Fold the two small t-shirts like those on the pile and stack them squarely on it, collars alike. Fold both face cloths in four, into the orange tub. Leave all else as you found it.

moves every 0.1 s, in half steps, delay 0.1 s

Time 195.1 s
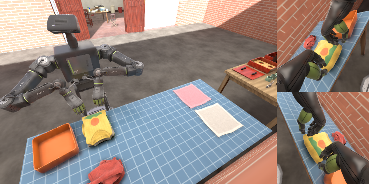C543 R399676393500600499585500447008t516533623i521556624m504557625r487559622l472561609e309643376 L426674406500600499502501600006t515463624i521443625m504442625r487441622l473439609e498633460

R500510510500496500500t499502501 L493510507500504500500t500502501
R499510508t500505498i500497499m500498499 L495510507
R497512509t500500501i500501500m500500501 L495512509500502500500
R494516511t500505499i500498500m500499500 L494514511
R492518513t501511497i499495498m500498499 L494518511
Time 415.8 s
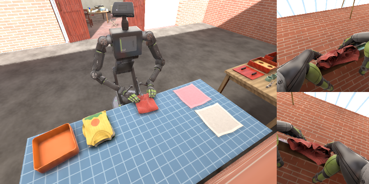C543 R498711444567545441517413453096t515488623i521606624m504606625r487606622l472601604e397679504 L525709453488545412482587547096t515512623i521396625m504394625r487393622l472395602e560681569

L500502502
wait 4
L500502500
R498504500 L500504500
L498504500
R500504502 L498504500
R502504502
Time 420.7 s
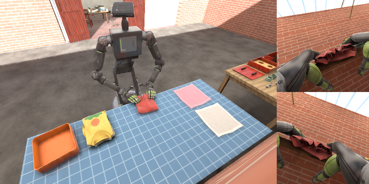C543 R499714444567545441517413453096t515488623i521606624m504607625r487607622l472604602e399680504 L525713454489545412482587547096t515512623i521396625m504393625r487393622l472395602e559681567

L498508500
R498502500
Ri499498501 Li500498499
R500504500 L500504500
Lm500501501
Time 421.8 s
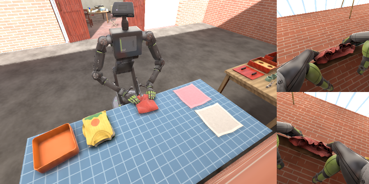C543 R499715444567545441517413454096t515488623i521606624m504606625r487607621l472604602e399680504 L525714454489545411482587547096t515513623i521392623m504393626r487393622l472395602e559681567

R500504500i500499500r500499501
Li500501500
Rm500499500 Li500502501
Rr500498500
hold
Ri500503499
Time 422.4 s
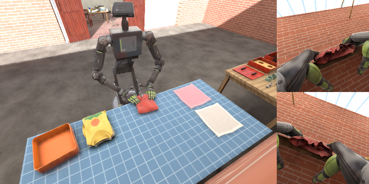C543 R499715444567545441517413454096t515488623i521603625m504606625r488607622l472604602e399680504 L525714454489545411482587547096t515513623i521394624m504394625r487393622l472395602e559681567

hold
Ri500503499
hold
hold
Li501501500
hold
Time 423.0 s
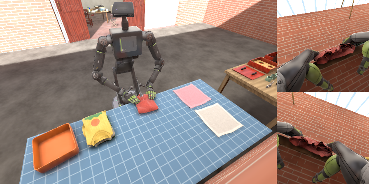C543 R499715444567545441517413454096t515488623i521607624m504606625r488607621l472604602e399680504 L525714454489545412482587547096t515513623i521394624m504394625r487393622l472395602e559681567

hold
Rm501499501 L498502500
hold
Ri500499500
Rm500498500 L500502500i500501500
hold
Li499502501
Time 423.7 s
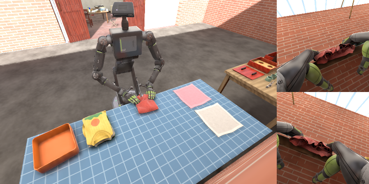C543 R499715444567545441517413454096t515488623i521604625m505606626r488607621l472604602e399680504 L525714454489545412482587547096t515513623i522395624m504394625r487393622l472395602e559681567

Rm499498500 Li499503501
Ri500503499 Li499505502
Li500505501
Ri500503499 Li500505501
Rm500499500 Li500505501
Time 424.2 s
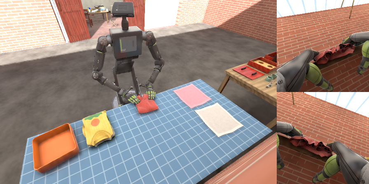C543 R499715444567545441517413454096t515488623i521606624m504606625r488607621l472604602e399680504 L525714454489545411482587546096t515513623i521398625m504394625r487393622l472395602e559681567

hold
Li500505501
Ri499499500 Li500506501
hold
Ri500498500 Li499507502
Ri500498501 Li499509502m499500499
Rr500499501
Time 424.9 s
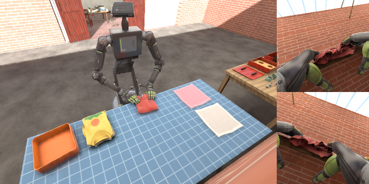C543 R499715444567545441517413454096t515488623i521607623m504606625r488607621l472604602e399680504 L525714454489545411482587546096t515512623i521401626m504394625r487393622l472395602e559681567

Ri500498501 Li500508502
Ri500497501 Lm500499500
hold
Li500507501
Li499506501
Rr500500499 Li499505501m500500501
Rm499498501
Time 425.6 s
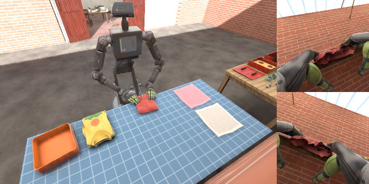C543 R499715444567545441517413454096t515488623i521606624m504607625r488607621l472604602e399680504 L525713454489545411482587546096t515512623i521401626m504393625r487393622l472395602e559681567

hold
R500504500 L500508500i500505501
L498508502
R498504502m500498500 L497506507i500505501
R499504504 L498506511
R497504509 L496504513
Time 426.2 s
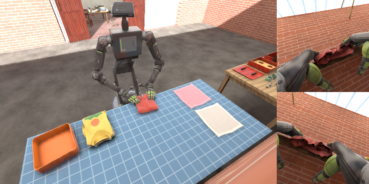C543 R499715445567545441517413454096t515488623i521606624m504607625r488607621l472604602e399680504 L525714455489545411482587546096t515512623i521400626m504393626r487393622l472395602e559681568

R498504511 L493504517
R496504511 L493504519
R496504511 L493504517
R497504509 L494504515
R497504507i499497500 L496506515
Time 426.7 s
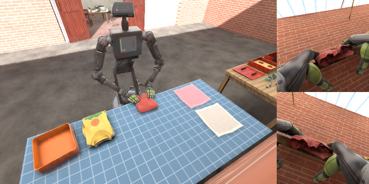C543 R498715447567545441517413454096t515488623i521606624m504607625r488607621l472604602e398680505 L523714458489545411482587546096t515512623i521400626m504393626r487393622l472395602e559681571

R497504507m501497500 L496506513
R499504506i499496500 L496504511
Ri500495502
Ri500492503 Lm501501500
R500504502i500490503m500498501 Li499505501
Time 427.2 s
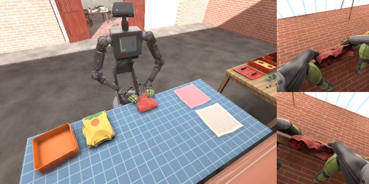C543 R497715448567545441517413454096t515488623i521604625m505606625r488607621l472604602e397680505 L522714460489545411482587546096t515512623i521400626m504393626r487393622l472395602e559681572

hold
hold
Ri500492502m499497501
Ri500492502
Ri500491502 Lm499500499
hold
Ri500491502m500498500 Li500506501
Ri500491502 Lm500500501
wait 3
Rm499499500 Li499506501
Ri499491502 Li499507502
hold
Rm500499500
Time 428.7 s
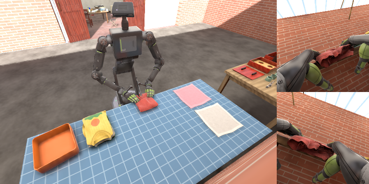C543 R497715448567544440516413454096t515488623i521600626m504606625r488607621l472604602e397680505 L522714460489545411483587546096t515512623i521401626m504393626r487393622l472395602e559681572

hold
Li500506501
Ri500491502 Li500505501
hold
Li500504501
hold
Ri500492502
Li499504500
Li499503500
Ri500492501
Ri500493501
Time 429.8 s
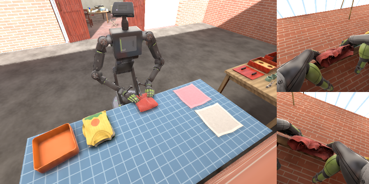C543 R497715448567544440516413454096t515488623i521600626m504606625r488607621l472604602e397680506 L522714460489545411483587546096t515512623i521400625m504393626r487393622l472395602e559681572

Ri500494501 Li500505501
Li500506502
Ri500493502m500498500 Li500507502
Ri500492502 Lm500501499
Ri500491502
hold
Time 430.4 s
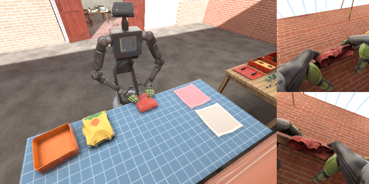C543 R497715448567544440516413454096t515488623i521600626m504606625r488607621l472604602e397680506 L522714460489545411482587546096t515512623i521400626m504394625r487393622l472395602e559681572

R500506502
Li499506501m500500501
Rm501499500
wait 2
Rm500499501
R500504502i500491502 L500502500i499507501
R500500500m499499501 L500496498500500500500
R500496498m499499500 L501492494498502498500
R502492498500498500500i499492501 L501490492496502499500i500506502
R502492498i499494501 L501488492496500499500i500504501
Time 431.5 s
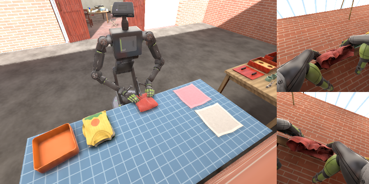C543 R497714447567545441517413454096t515488623i521597627m504605626r488607621l472604602e397680505 L522712459488544411484588545096t515512623i520405626m504394626r487393622l472395602e560681571

R500490498m500501500 L501488492496500499500
R499490496i500498500 L501488494i501500500
Li501491498
Ri500501500 Li501488497
Ri500499500 Li500489497
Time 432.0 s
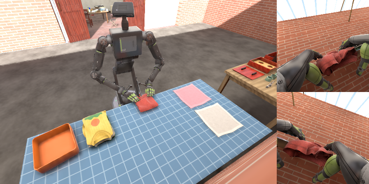C543 R498712447567544441517413454096t515488623i521593627m504606626r488607621l472604602e396679505 L523710458488542410484589544096t515512623i521403626m504394626r487393622l472395602e560681571

Ri499500500
Rt500504501m500498499r500497500l500498501 Lt500496501i500501500m500502499r500502500l500502501
R498496498498500500500t500517502i500492500m500488500r500487500l500491505 L498496498496500499500t500482502i500516501m500512500r500512500l500509505
R493486497494500499500i501493499r500487500l500492504 L496488499489500498500m500512500r500512500
R491482497494500499500t500513500m500488500r500487500l500493503 L494484499487500496500t500487500i500513500m500512500r500511500
